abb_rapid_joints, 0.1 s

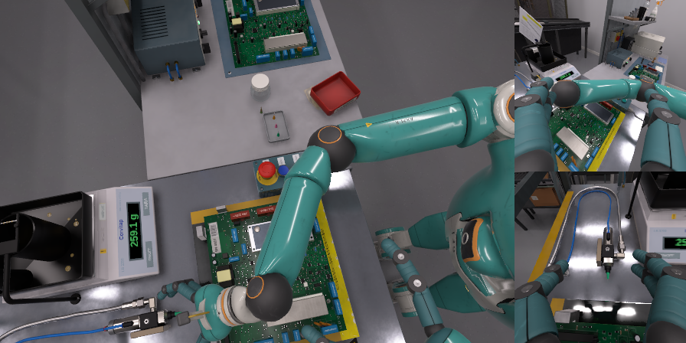R joints 97 29 -55 72 -151 70 -32, 755 -4 84, 80 6 -60, 8 -100 0, 93, tips 0 -56 146, 12 54 146, -12 54 146. L joints 85 49 -14 130 70 -73 125, 464 -4 315, 50 -81 -31, -83 -55 10, 126, tips 0 75 145, 12 -74 147, -12 -74 147. Torso joints 414. Camera 571 -29 737, -4 -35 -93, -98 19 -3
T_ROB_R: MoveAbsJ [97.1,28.5,-54.5,71.6,-151.2,70.0,-31.5], vmax, fine, tool0;
T_ROB_R: g_MoveTo 92.7;
T_ROB_R: Set_thumb [0.0,-55.8,145.5];
T_ROB_R: Set_index [11.5,54.0,146.4];
T_ROB_R: Set_middle [-11.5,54.0,146.4];
T_ROB_L: MoveAbsJ [84.8,48.6,-14.0,129.7,70.1,-73.1,125.2], vmax, fine, tool0;
T_ROB_L: g_MoveTo 126.1;
T_ROB_L: Set_thumb [0.0,75.2,145.4];
T_ROB_L: Set_index [11.5,-74.1,146.5];
T_ROB_L: Set_middle [-11.5,-74.1,146.5];
Set_torso [413.7];

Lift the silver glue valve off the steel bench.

T_ROB_R: MoveAbsJ [96.9,28.1,-54.7,68.8,-151.1,67.7,-32.4], vmax, fine, tool0;
T_ROB_R: g_MoveTo 93.0;
T_ROB_R: Set_thumb [0.0,-56.1,144.9];
T_ROB_R: Set_index [11.5,54.4,146.4];
T_ROB_R: Set_middle [-11.5,54.4,146.4];
T_ROB_L: MoveAbsJ [84.8,48.5,-14.0,129.6,70.1,-73.1,125.1], vmax, fine, tool0;
